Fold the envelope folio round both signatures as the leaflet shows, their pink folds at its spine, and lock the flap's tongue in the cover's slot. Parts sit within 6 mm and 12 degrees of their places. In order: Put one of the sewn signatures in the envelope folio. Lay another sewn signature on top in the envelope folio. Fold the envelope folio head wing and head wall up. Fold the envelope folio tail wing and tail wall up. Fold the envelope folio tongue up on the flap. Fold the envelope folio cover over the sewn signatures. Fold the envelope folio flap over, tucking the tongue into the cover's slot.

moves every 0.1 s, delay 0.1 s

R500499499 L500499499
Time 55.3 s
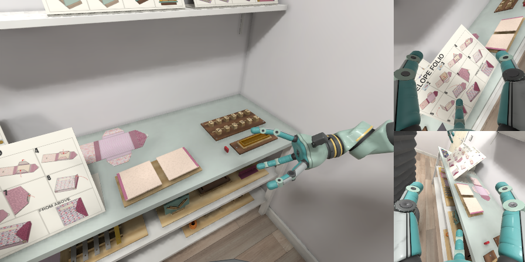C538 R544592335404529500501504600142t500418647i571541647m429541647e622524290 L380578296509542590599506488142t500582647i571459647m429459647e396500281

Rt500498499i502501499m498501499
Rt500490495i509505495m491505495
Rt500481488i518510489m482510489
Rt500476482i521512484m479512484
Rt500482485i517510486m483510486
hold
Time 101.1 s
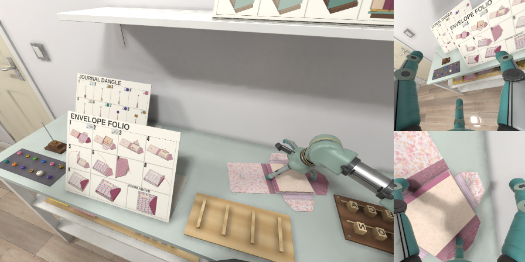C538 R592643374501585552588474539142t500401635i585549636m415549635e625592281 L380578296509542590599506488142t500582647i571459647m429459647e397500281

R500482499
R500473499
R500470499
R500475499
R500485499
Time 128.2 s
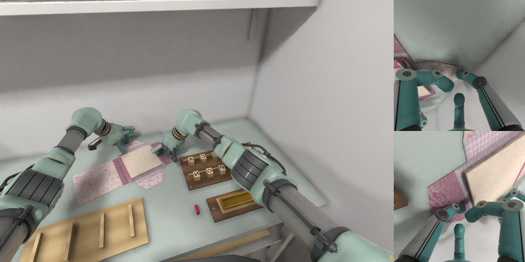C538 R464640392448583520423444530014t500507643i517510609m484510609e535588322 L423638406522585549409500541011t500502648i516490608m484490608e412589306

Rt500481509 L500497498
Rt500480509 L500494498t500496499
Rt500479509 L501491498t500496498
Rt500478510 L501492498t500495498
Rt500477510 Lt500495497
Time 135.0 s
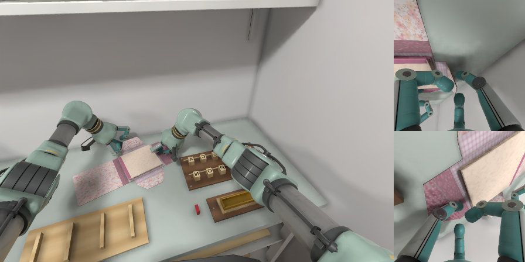C538 R463638392447582521424443530010t500501646i517510609m484510609e536587322 L421636399531589535410516540009t500500647i516490608m484490608e411583308

Rt500471510 L508505488
L507501489
L506500491
L505500493
L504500495499500500500
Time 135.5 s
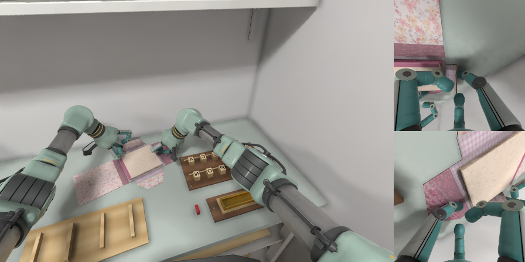C538 R464638392447582521424443530010t500501646i517510609m484510609e536587322 L424638395532589534410517539010t500501647i516490608m484490608e409589305

L503498497
L502496498t500498499
L502494498
L502493498
L502493497t500496498
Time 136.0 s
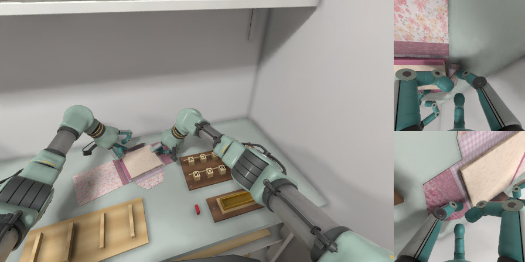C538 R463638392447582521424443530010t500501646i517510609m484510609e535587322 L424636394532589533410518539011t500502648i516490608m484490608e407590304

L503494496
L504495495t500495498
L505496494t500496498
L506497493t500496497
L506499492t500496497
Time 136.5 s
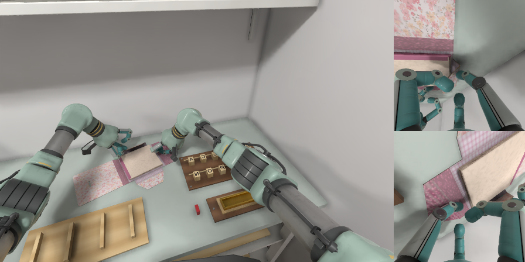C538 R464638392447582521424443530010t500501646i517510609m484510609e536587322 L425634392532589534410517539010t500501647i516490608m484490608e406591303

L507501492
L506501493
L505500495t500499500
hold
Lt500500501
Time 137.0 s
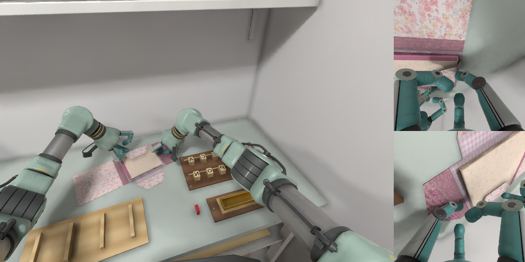C538 R464638392447582521424443530010t500501646i517510609m484510609e535587322 L428634389532589533410517539010t500498646i516490608m484490608e404593300

hold
hold
Lt500501500
hold
hold
L501500500
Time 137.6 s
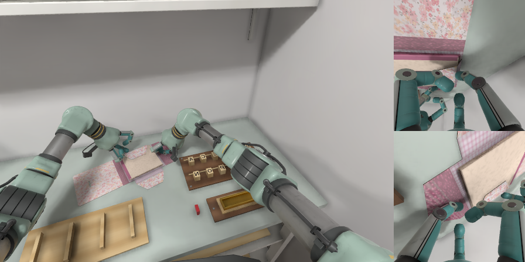C538 R463638392447582521424443530010t500501646i517510609m484510609e535587322 L428634389532589533410518539010t500499646i516490608m484490608e404593300

Lt500501501
hold
hold
hold
L492491505502500501500
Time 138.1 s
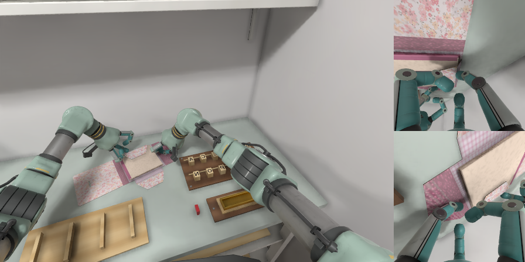C538 R463638392447582521424443530010t500501646i517510609m484510609e535587322 L428634389532589533410518539009t500500647i516490608m484490608e404593300

L484483508503498502500
L481479500502490500500
L485482487499482496500
Rt500472510 L493488477494474490500
R505513497 L502492474490471486500
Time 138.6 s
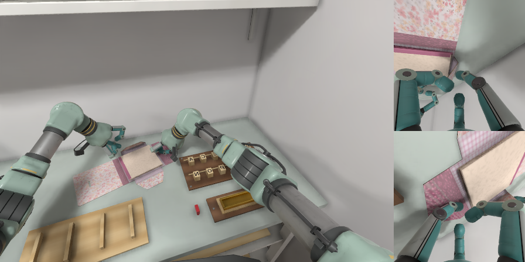C538 R463638392447582521424443530010t500501646i517510609m484510609e535587322 L421627388528588539405519525009t500500647i516490608m484490608e399592298

L508495474488469484500
L510496474487469484500
L510497474487469483500
L510497474486469483500
L512497474486469483500
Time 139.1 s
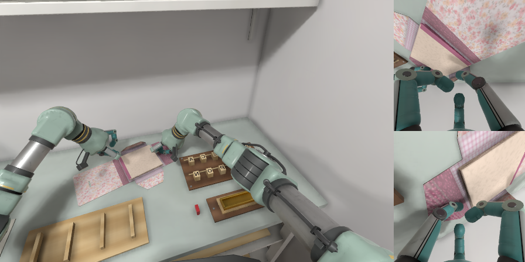C538 R464638392447582521424443529010t500501646i517510609m484510609e536588322 L424626376531588537412541476009t500500647i516490608m484490608e390595289

L515498474485469484500
L519500475485469484500
L522501476484470485500
L526503477483470485500
L529504477482470486500
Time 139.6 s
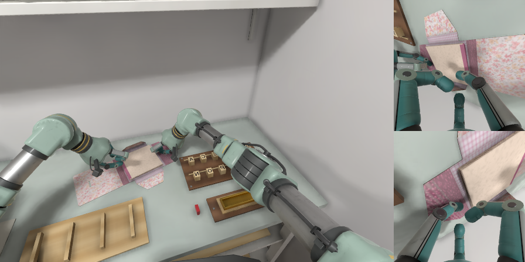C538 R464638392447582521424443529010t500501646i517510609m484510609e536588322 L432626363536588532454547424009t500500647i516490608m484490608e384596283

L531505477481470486500
L532504477481471486500
L532505478481471485500
L532505478482471485500
L533507478482471486500
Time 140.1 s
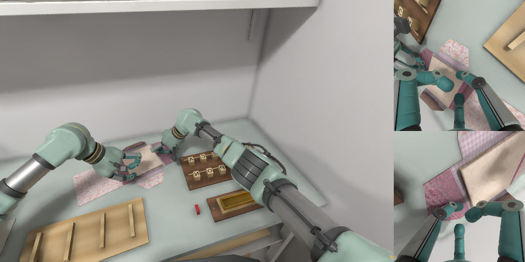C538 R464638392447582521424443529010t500501646i517510609m484510609e536588322 L447628352543587524507524403009t500500647i516490608m484490608e383596282

L534510480483472487500e507513498
L534518489487480490500e515518502
L530523498493489494500e519521504
L519520502497496498500e516516503
L508514501
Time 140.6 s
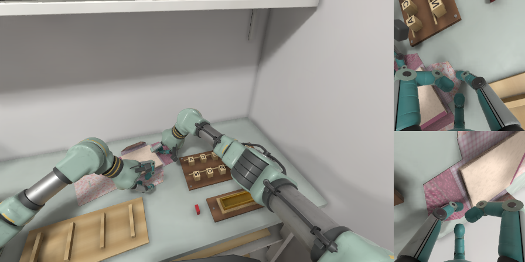C538 R464638392447582521424443529010t500501646i517510609m484510609e535587322 L462636346548585522540500408009t500500647i516490608m484490608e388602282

hold
hold
hold
L496501505t500501500
L493501509
Rt500471510 L491502511
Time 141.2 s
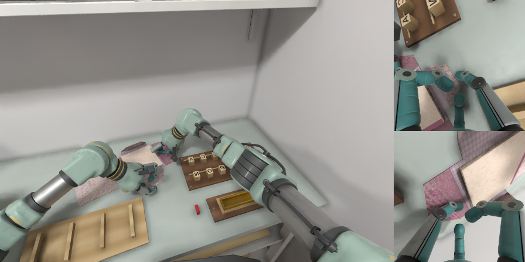C538 R463639392447582521424443529010t500501646i517510609m484510609e535588322 L463638346549585521541500409009t500500647i516490608m484490608e390604282

L493501509
hold
Lt500498499
L498500502
L499497502t500496498
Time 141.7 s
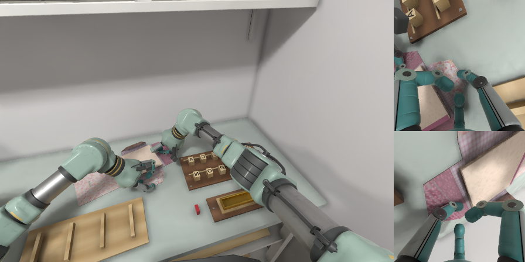C538 R463639392447582521424443529010t500501646i517510609m484510609e535587322 L460638349549585521540500409011t500503648i516490608m484490608e390604283

L499494502t500495498
L499491501t500494497
L498489502t500493497
L498488503
L496487506t500493496
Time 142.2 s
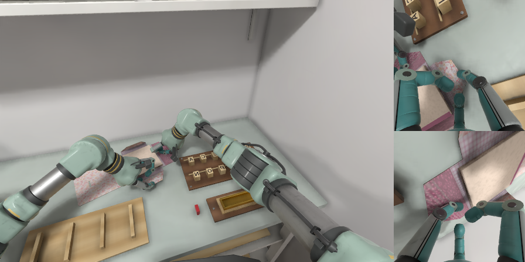C538 R463639392447582521424443529010t500501646i517510609m484510609e535588322 L460635349549585521540499409011t500503648i516490608m484490608e389602284

L494487508t500492496
L492490511501500501500t500492495
L490494513502500502500t500491495
L487498514504500503500
L485502514505499504500t500489494
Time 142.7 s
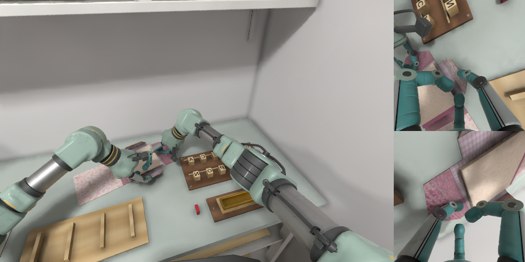C538 R463639393447582521424443529010t500501646i517510609m484510609e535588323 L458630353549585522540501408012t500504649i516490608m484490608e388598286

L484507513504499505500t500488494
L484512511504499505500t500493496
L489507508504500503500
L491504506505500503500
L493503505t500501500
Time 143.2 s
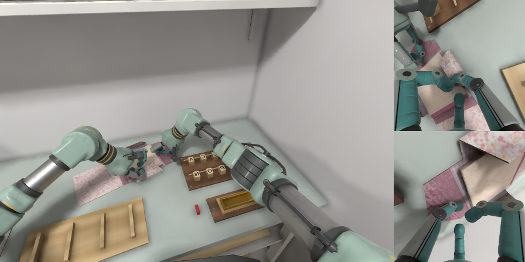C538 R464638392447582521424443530010t500501646i517510609m484510609e536588322 L452632358544585528540509409014t500492642i516490608m484490608e388599285

L495504505t500501501
L497502504t500503502
L500500500t500504502
L505495491t500505503
L510493481501500501500t500506503
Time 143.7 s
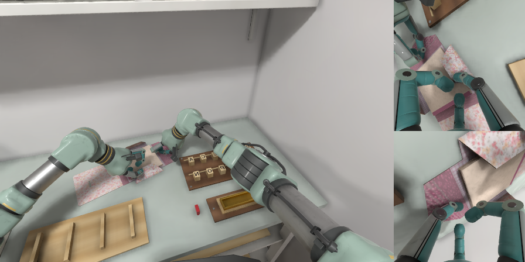C538 R464639392447582521424443530010t500501646i517510609m484510609e535588322 L450633359543585530540512409012t500496644i516490608m484490608e388599284

L513500474503500502500e495508489
L512509474504500503500t500502501e497514485
L508510483503500502500
L503504493
L501500499
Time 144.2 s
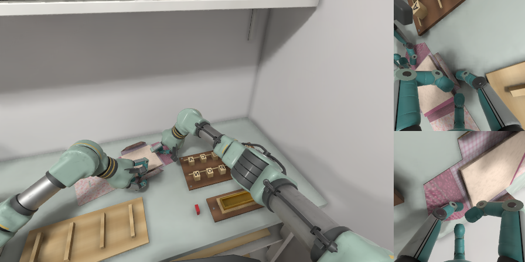C538 R464638392447582521424443529010t500501646i517510609m484510609e535588322 L454635350540585534540517410009t500500647i516490608m484490608e386603279

hold
hold
hold
L499505503501500502500
L497510505503500503500
L495511508
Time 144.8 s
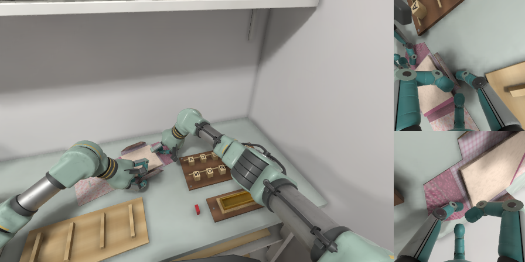C538 R464638392447582521424443529010t500501646i517510609m484510609e535588322 L454635350540585534540518410009t500500647i516490608m484490608e386603279

L494506510
L494501510
L496500508
L497501506
L498501505
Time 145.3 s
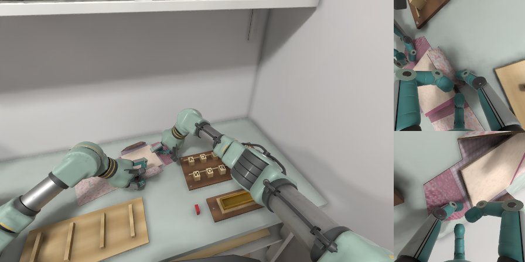C538 R464638392447582521424443529010t500501646i517510609m484510609e535588322 L451638354539585536539520410009t500500647i516490608m484490608e386604279

L498499503t500499500
L499497502
L499495502
L499494502t500497499
L499493503t500496498
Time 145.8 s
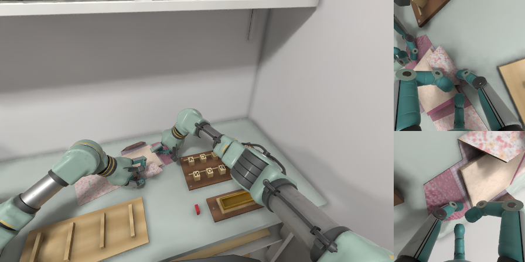C538 R463638392447582521424443529010t500501646i517510609m484510609e535587322 L450637355539585536539520410011t500503648i516490608m484490608e386603279

L499494504t500495497
L498494505t500494497
L497495506t500493496
L495496508t500492496
L494498509t500492496
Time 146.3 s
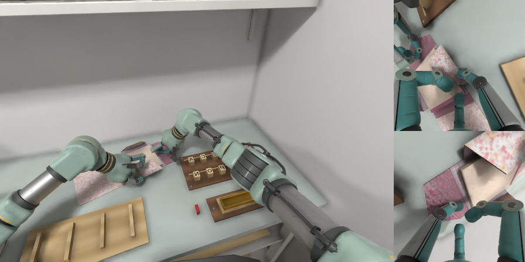C538 R464638392447582521424443529010t500501646i517510609m484510609e535588322 L450635356539585536539520410011t500503648i516490608m484490608e386602281

L494501509
L495502508
L497500505t500499499
Lt500500499
Lt500501500
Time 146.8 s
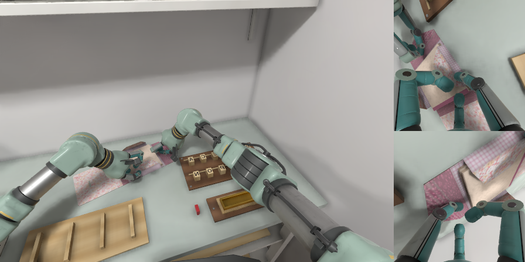C538 R464638392447582521424443530010t500501646i517510609m484510609e535587322 L447635360538585536539520410012t500496645i516490608m484490608e387601282

hold
Lt500502501
Lt500502501
Lt500502502
Lt500502502
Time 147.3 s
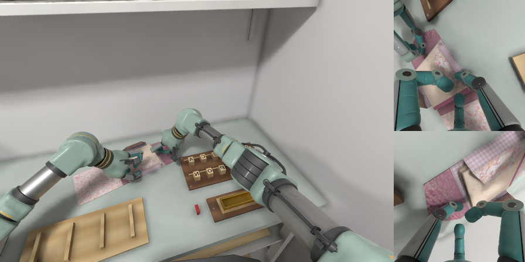C538 R464638392447582521424443530010t500501646i517510609m484510609e535588322 L447635360538585536539520410010t500498645i516490608m484490608e387601282

hold
hold
Lt500501500
hold
L504494495
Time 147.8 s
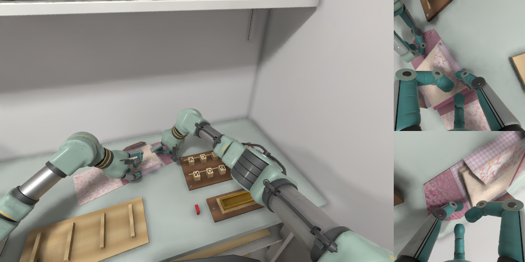C538 R464638392447582521424443530010t500501646i517510609m484510609e535588322 L447635360538585536539520410009t500500647i516490608m484490608e387601282

L508486489499500499500
L510475485496502497500
L509469487493504496500t500499500
R504507497 L505467498498512499500
R503499497 L502469512505522504500e508484520
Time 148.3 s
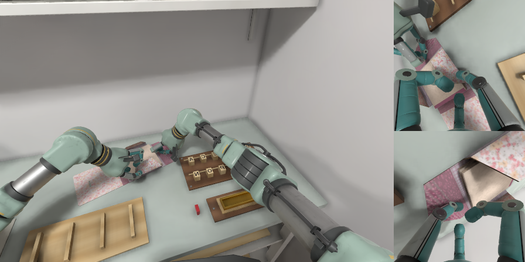C538 R464638392447582521424443530010t500501646i517510609m484510609e536588322 L449629356541585533538517409010t500501647i516490608m484490608e384596283

R504493497501497497500 L501473522510529507500e516488524
R507489498504493495500t500475509 L502476527512530509500
R512489502509486492500t500478507 L504482532514529510500
R517492506513480488500t500481505 L506490537515528511500
R520494509516476486500t500487503 L507496542515528511500
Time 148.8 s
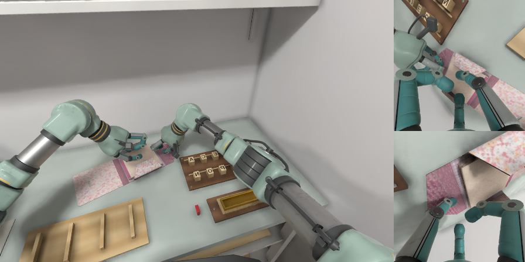C538 R465634392449584521418446520021t500483654i517510609m484510609e537585322 L451615364545586526495531405009t500500647i516490608m484490608e391589292

R521495510517474485500t500492501 L507500545516528512500
R521494510518474485500t500499500 L507501547517527512500
R520493509517474486500 L507502545516526512500
R514493505512481490500t500516496 L505500532512519508500
Rt500518494 L503499514
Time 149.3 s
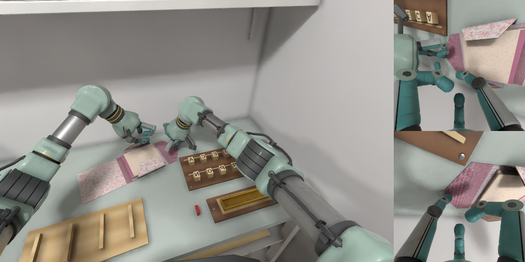C539 R474632397460588526410468471026t500475656i517510609m484510609e539581324 L453615386541587527448547429009t500500647i516490608m484490608e408585305

R502497498502498499500t500517494 L500499502503502502500
Rt500512494
R501498497t500508496
hold
hold
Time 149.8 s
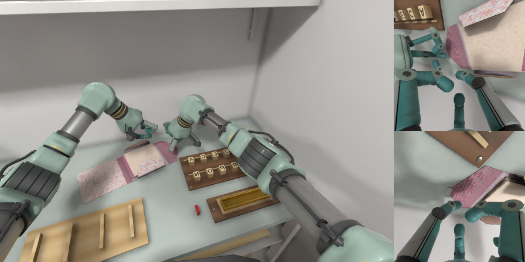C539 R475631398462588527411473462011t500498648i517510609m484510609e540581324 L454615390540587529441549436009t500500647i516490608m484490608e412584307

hold
L501498498
R502497497 L501497497
hold
R502498497
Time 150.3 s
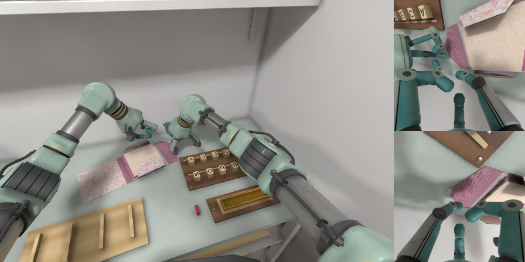C539 R476631397462588527411473463010t500499647i517510609m484510609e540581324 L454615390540587529441549436009t500500647i516490608m484490608e411584307

hold
hold
hold
B500498502
L501498498 B502488509
B505473519
